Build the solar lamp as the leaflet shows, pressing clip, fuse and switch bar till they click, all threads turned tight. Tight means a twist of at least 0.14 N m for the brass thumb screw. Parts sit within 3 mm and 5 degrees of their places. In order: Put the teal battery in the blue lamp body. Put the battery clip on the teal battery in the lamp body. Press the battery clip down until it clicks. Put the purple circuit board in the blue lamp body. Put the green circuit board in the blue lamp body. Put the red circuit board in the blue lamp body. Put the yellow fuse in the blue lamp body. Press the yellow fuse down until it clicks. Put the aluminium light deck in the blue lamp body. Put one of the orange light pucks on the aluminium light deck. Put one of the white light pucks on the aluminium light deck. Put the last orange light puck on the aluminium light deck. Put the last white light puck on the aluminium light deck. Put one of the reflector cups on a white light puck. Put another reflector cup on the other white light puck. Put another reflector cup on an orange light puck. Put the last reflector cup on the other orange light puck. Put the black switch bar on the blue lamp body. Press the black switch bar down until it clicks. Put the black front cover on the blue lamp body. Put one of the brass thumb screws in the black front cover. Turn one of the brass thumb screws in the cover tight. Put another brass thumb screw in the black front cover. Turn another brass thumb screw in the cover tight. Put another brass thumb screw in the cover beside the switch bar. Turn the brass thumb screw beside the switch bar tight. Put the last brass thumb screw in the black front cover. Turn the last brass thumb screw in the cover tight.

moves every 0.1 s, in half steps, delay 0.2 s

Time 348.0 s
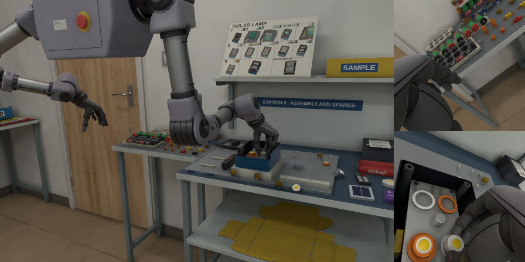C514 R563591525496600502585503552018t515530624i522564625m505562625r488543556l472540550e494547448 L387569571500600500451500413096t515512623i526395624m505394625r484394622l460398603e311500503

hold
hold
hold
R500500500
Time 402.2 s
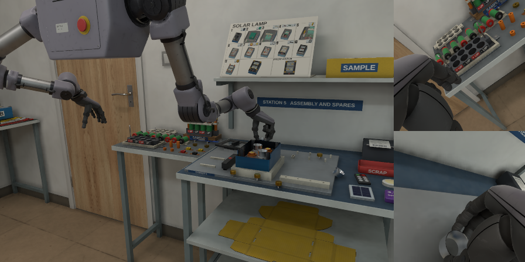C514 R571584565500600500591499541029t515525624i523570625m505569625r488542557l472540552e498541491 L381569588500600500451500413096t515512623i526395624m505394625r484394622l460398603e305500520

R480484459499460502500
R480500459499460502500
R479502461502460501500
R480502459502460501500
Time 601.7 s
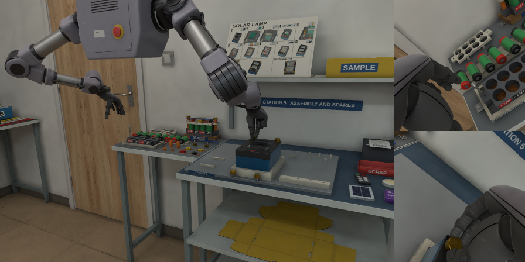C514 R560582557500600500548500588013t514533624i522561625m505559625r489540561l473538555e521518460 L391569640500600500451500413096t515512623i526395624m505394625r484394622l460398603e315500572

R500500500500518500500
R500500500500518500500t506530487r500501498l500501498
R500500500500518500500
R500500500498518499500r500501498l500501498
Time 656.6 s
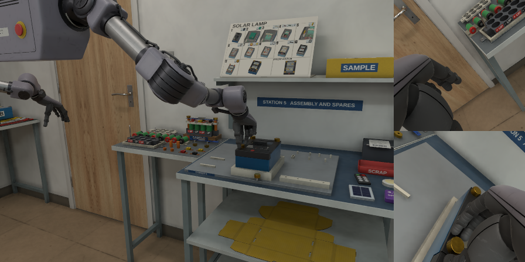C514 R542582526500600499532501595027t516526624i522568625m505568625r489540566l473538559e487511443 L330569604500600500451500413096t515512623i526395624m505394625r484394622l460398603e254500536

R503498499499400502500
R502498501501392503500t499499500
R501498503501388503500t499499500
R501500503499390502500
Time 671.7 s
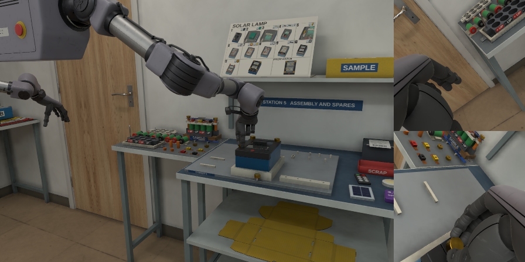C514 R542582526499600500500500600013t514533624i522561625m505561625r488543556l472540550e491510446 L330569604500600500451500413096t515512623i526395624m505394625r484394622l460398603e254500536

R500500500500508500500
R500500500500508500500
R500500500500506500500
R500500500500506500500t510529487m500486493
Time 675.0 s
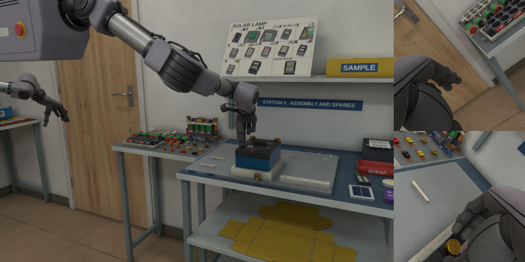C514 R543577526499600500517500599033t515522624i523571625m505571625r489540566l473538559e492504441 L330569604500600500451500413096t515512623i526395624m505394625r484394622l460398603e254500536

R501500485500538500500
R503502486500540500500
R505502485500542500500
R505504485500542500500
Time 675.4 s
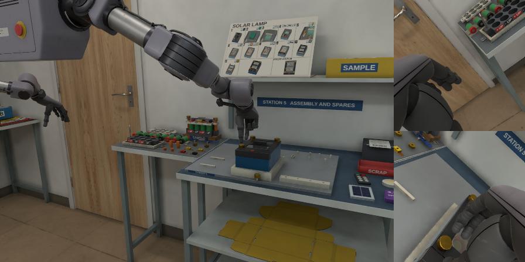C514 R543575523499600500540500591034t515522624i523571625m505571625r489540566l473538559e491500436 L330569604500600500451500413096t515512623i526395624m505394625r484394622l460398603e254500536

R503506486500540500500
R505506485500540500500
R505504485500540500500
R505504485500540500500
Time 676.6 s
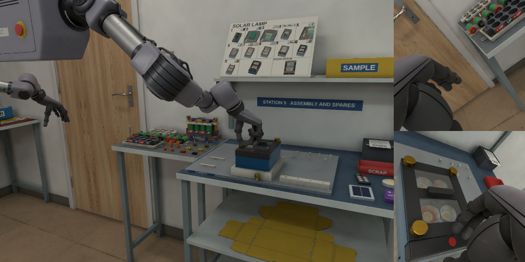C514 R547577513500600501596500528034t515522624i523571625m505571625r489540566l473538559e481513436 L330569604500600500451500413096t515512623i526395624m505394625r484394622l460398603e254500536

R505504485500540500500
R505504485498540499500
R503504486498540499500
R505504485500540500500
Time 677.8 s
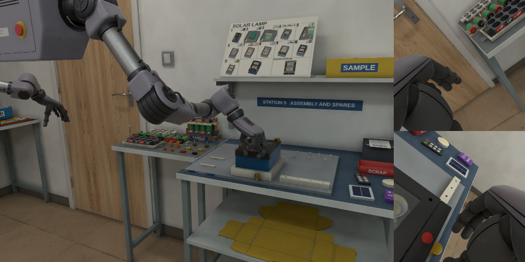C514 R550587503500600500584501445034t515522624i523571625m505571625r489540566l473538559e472531457 L330569604500600500451500413096t515512623i526395624m505394625r484394622l460398603e254500536

R501536494498516499500
R501514498
hold
hold
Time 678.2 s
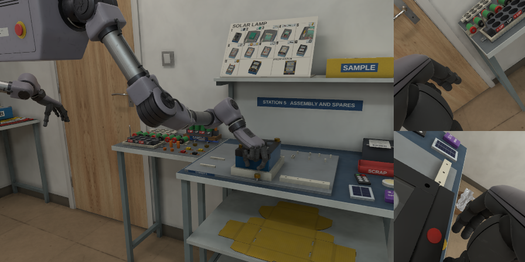C514 R550595502500600500576500435034t515522624i523571625m505571625r489540566l473538559e470534463 L330569604500600500451500413096t515512623i526395624m505394625r484394622l460398603e254500536

R508514502
R516528503
R515532505
R509528504
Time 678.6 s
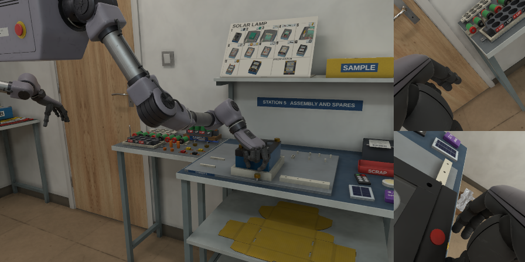C514 R552598502500600500576500435034t515522624i523571625m505571625r489540566l473538559e470535466 L330569604500600500451500413096t515512623i526395624m505394625r484394622l460398603e254500536

R504524502
R502520501
hold
hold
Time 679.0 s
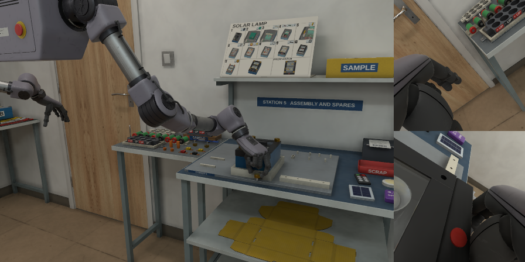C514 R553603503500600500576500435034t515522624i523571625m505571625r489540566l473538559e470536470 L330569604500600500451500413096t515512623i526395624m505394625r484394622l460398603e254500536

Rt500501500
hold
Rt500504500i500497500m500497500
R500502500499500502500t500505500i500496500m500495500
Ri500496500
Rt500504500i500496500m500495500
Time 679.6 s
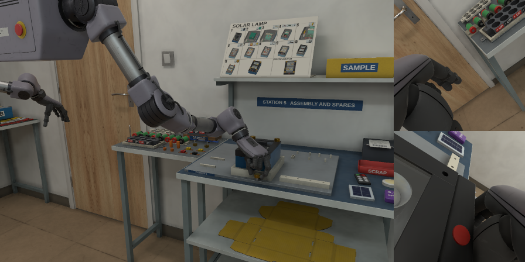C514 R553603503500600501576500435029t515525624i522569625m505569625r489540566l473538559e470536470 L330569604500600500451500413096t515512623i526395624m505394625r484394622l460398603e254500536

R501500503t500504500i500496500m500495500
Ri500496500m500495500
Rt501504500i500496500m500495500
Rt501504500i500495500m500495500
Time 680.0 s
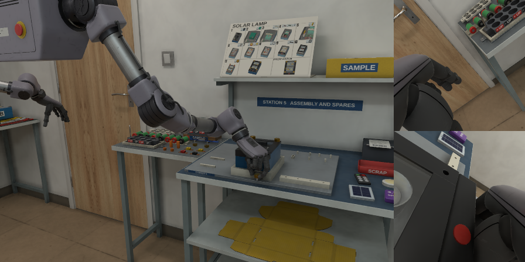C514 R553604503500600500576500435019t514529624i522564625m505563625r489540566l473538559e470536470 L330569604500600500451500413096t515512623i526395624m505394625r484394622l460398603e254500536

Rt501499500i500495500m500495500
Rt501504499i500498499m500498499
Rt501513496i500496498m500496497r500500497l500500498
Rt502522493i500494497m500494496
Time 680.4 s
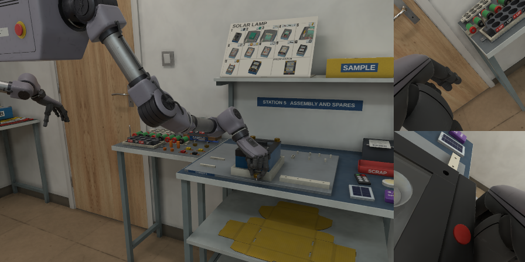C514 R553604503500600500576500436017t515528625i522561626m505559626r489540566l473538559e470536470 L330569604500600500451500413096t515512623i526395624m505394625r484394622l460398603e254500536

Ri499492497m500493496r500500497l500500497
Ri499490497m500491497r500500497
Rm500491496r500500497l500500498
Rl500500498
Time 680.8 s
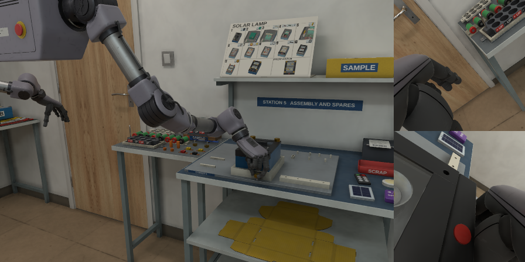C514 R553604503500600500576500435014t514532624i522562625m505560625r489540562l473538556e470536470 L330569604500600500451500413096t515512623i526395624m505394625r484394622l460398603e254500536

Rr500500497l500500498
R502484501
R502456501r500501497l500501498
R502434501
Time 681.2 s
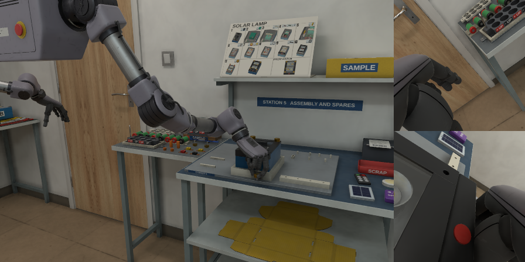C514 R553603503500600500576500435014t514532624i522562625m505560625r489540559l473538554e470536469 L330569604500600500451500413096t515512623i526395624m505394625r484394622l460398603e254500536

R501426498t502516495i499491497m500493497r500501498l500501498
R498442499t502518494i499490497m500492497r500501499
R500470500r500501499l500501499
Rr500501499l500501499
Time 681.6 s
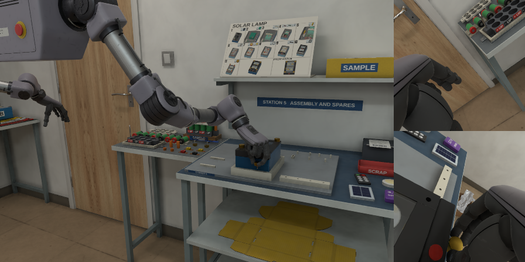C514 R553590503500600500576500435014t514532624i522562625m505560625r488542557l473539552e473533463 L330569604500600500451500413096t515512623i526395624m505394625r484394622l460398603e254500536

Rm500491496
hold
B499496500
B496485500
B492470500
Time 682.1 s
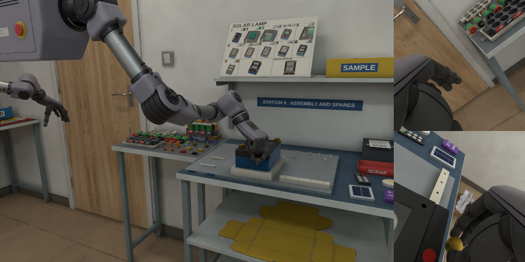C514 R553589503500600500576500435014t514532624i522562625m505560625r488543556l472540551e474532463 L330569604500600500451500413096t515512623i526395624m505394625r484394622l460398603e254500535

B489456500
Rt502515495i499491497m500493497 B487446500
Rt502512497i499493498m500494498 B485442500
B486445500
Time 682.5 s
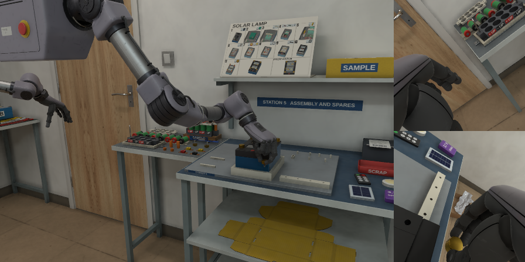C514 R563589494500600500576500435014t514532624i522562625m505560625r488543556l472540551e486532451 L340569594500600500451500413096t515512623i526395624m505394625r484394622l460398603e266499524

B488454500
Rt502513496m500494497 B492467500
B495483500
hold
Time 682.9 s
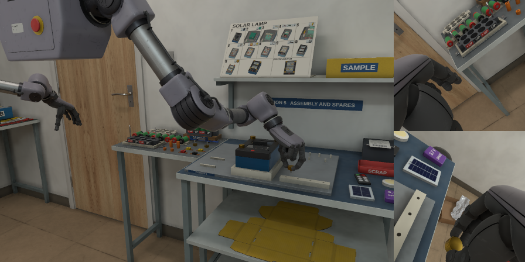C514 R579588478500600500576500435014t515532624i522562625m505560625r488543556l472540551e501532437 L357569579500600500451500413096t515512623i526395624m505394625r484394622l460398603e281500510

hold
hold
hold
hold
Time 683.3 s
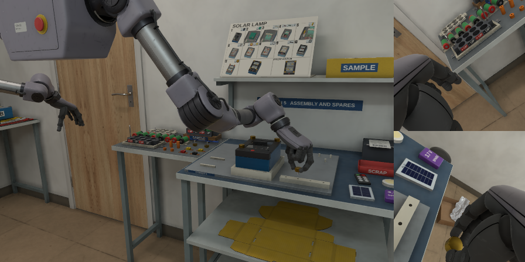C514 R580589477499600500576501435014t515532624i522562625m505560625r488543556l472540551e501532436 L357569578500600500451500413096t515512623i526395624m505394625r484394622l460398603e282500509

hold
R486484533500488500500
R474468567500476500500
R465458585500470500500
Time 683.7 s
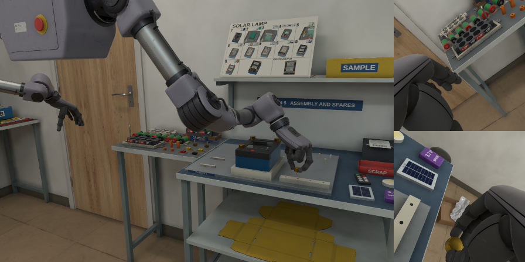C514 R580588477499600500577500436014t515532624i522562625m505560625r488543556l472540551e501533437 L358569577500600500451500413096t515512623i526395624m505394625r484394622l460398603e282500509

R464458587500470500500
R466458584500470500500t501513496i499492497
R467460586500470500500t501515495i499491497m500493497
R466466584500470500500t501517494i499490496m500492496
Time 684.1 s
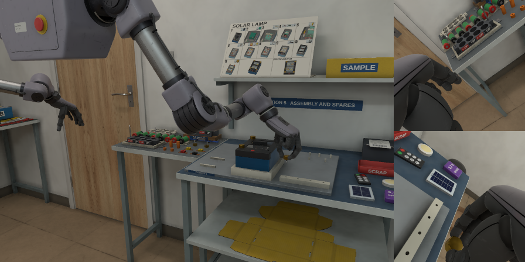C514 R573580494500600500588500453014t515532624i522562625m505560625r488543556l472540551e496537445 L358569577500600500451500413096t515512623i526395624m505394625r484394622l460398603e282500509

R468474580502472501500t501518494
R475500561502478501500t501515495i499491497m500493497
R484526537500486500500t501512496i500493498m500495498
R492528516t502513496m500494498
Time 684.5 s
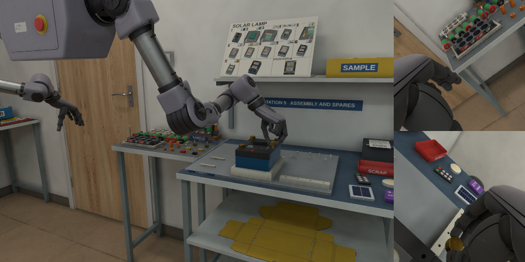C514 R567574510500600500596500472014t514532624i522562625m505560625r488543556l472540551e491540456 L358569577500600500451500413096t515512623i526395624m505394625r484394622l460398603e282500509

Rt502512496m500495498
hold
hold
hold
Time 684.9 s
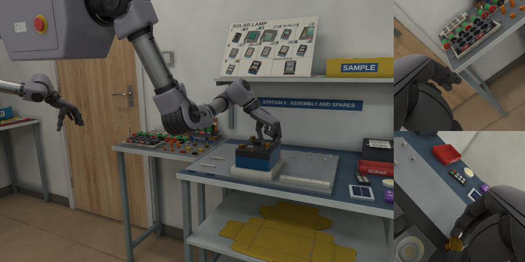C514 R565578514500600500597500476014t514532624i522562625m505560625r488543556l472540551e488541458 L358569577500600500451500413096t515512623i526395624m505394625r484394622l460398603e282500509

R500504500503498499500
R503506499
hold
R500502500
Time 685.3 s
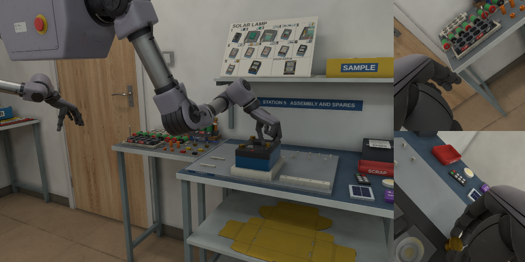C514 R565578514500600501597500477014t514532624i522562625m505560625r488543556l472540551e488541457 L358569577500600500451500413096t515512623i526395624m505394625r484394622l460398603e282500509

R500504500
R500508500
R500510500
R500510500
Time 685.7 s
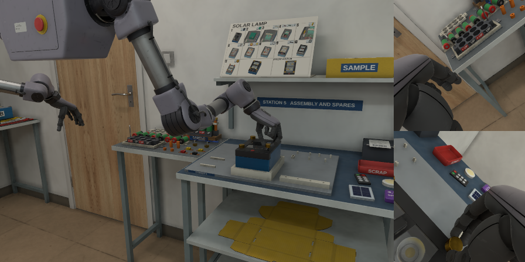C514 R565579514500600501597500477014t514532624i522562625m505560625r488543556l472540551e488541457 L358569577500600500451500413096t515512623i526395624m505394625r484394622l460398603e282500509

R500510500
R500510500
R500506500
R500500500t502515496i499492498m500494497
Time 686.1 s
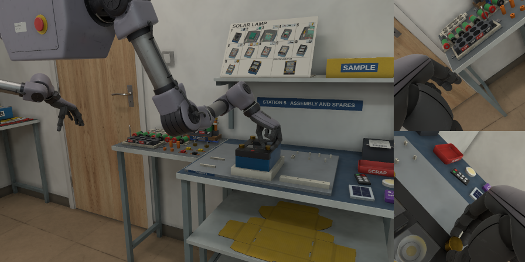C514 R565581514500600501597500477014t514532624i522562625m505560625r488543556l472540551e488541457 L358569577500600500451500413096t515512623i526395624m505394625r484394622l460398603e282500509

Rt502517495i499491497m500493497
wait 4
Rt502516495i499492497
Rt501512497i500494498m500495498
R500500500501506498500
R500500500500538500500t501511497
R499500502500566500500m500496498
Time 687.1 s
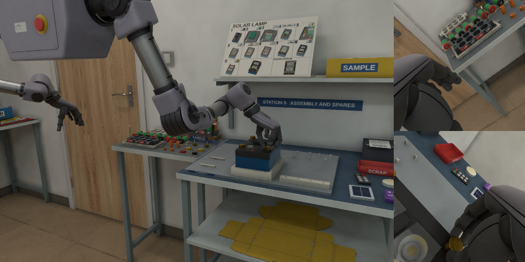C514 R565581514501600501597500475014t514531624i522562625m505559625r488543556l472540551e488541457 L358569577500600500451500413096t515512623i526395624m505394625r484394622l460398603e282500509

R499500502498554499500
R500500500498528499500
R500500500500540500500t503513496i499492498m500493497
R500500500500564500500t503511497i500494498m500495498
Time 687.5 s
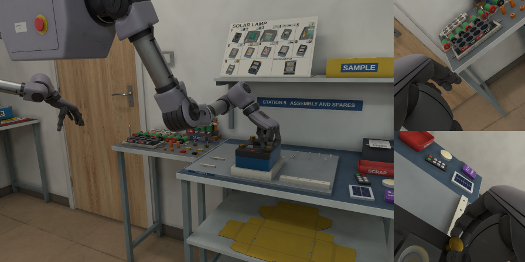C514 R565581514501600501583499445014t513532624i522562625m505560625r488543556l472540551e488540467 L358569577500600500451500413096t515512623i526395624m505394625r484394622l460398603e282500509

R500500500500552500500
R500500500500528500500i500493498
R500500500500542500500t503513496i499492498m500494498
R502500501499564502500t502508498i500495499m500497499
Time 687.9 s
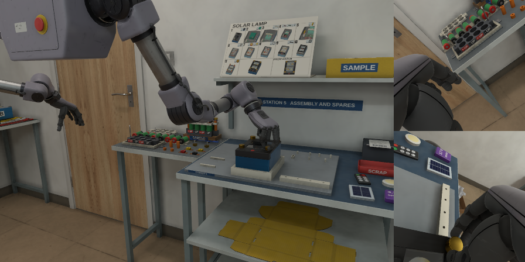C514 R565581514501600501561500421014t514532624i522562625m505560625r488543556l472540551e491537476 L358569577500600500451500413096t515512623i526395624m505394625r484394622l460398603e282500509

R502498501499552502500t500503500i500498500m500499500
R502498501499516502500t500499500i500500499m500501500
R502500501499462502500i500501500
R501500503500418500500t500499500m500501500
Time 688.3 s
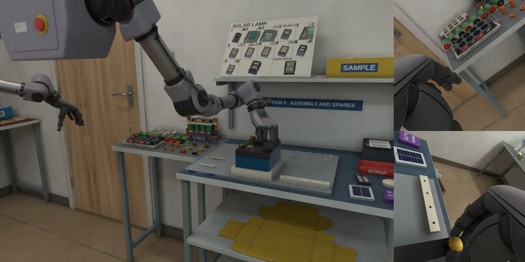C514 R565581514501600500534500406016t514531624i522563625m505560625r488543556l472540551e495532483 L358569577500600500451500413096t515512623i526395624m505394625r484394622l460398603e282500509

R498500499500398500500t500499500i500501500m500501500
R498500499500392500500t500497500i500503500m500502500
R500500500500392500500t500497500i500504500m500504499
R498500499501390498500i500503500m500503499
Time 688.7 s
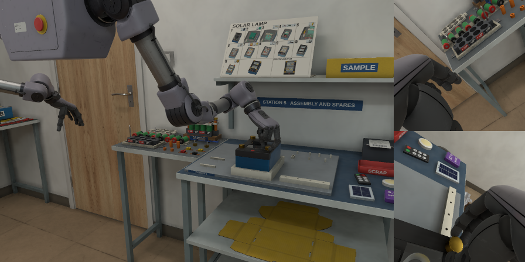C514 R565581514500600500583500445020t514529624i522565625m505563625r488543556l472540551e489540468 L358569577500600500451500413096t515512623i526395624m505394625r484394622l460398603e282500509

R499500497503392499500i500501500m500503500r500499502l500499501
R499500497502392501500t501499500r500499505l500499504
R501500498502390501500r500499506l501498505
R501500498502392501500m500501500r500499505l500498505
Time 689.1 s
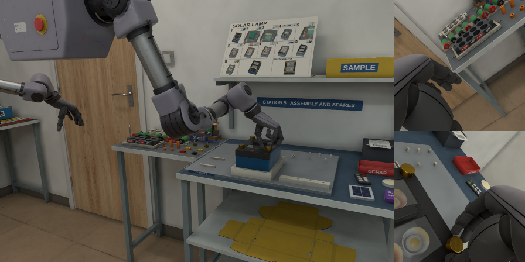C514 R565581514500600499598500518025t514527624i522567625m505567625r488542558l473539552e490540445 L358569577500600500451500413096t515512623i526395624m505394625r484394622l460398603e282499509

R499500497502394501500i500501500r500499505l500499505
R501498498502394501500m500501500r500499504
R501500498501394503500
R504500497501398503500r500500502
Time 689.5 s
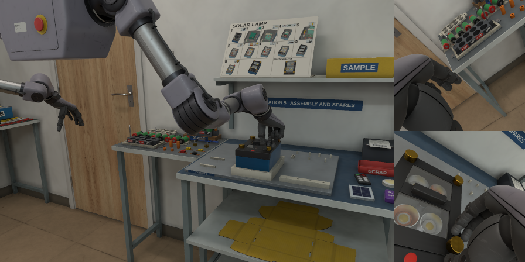C514 R565581514501600499558500581026t515526624i522568625m505567625r489540564l473537559e502529429 L358569577500600500451500413096t515512623i526395624m505394625r484394622l460398603e282499509

R503498499501396503500
R504498500501392503500
R504496500501394503500
R502498501501394503500
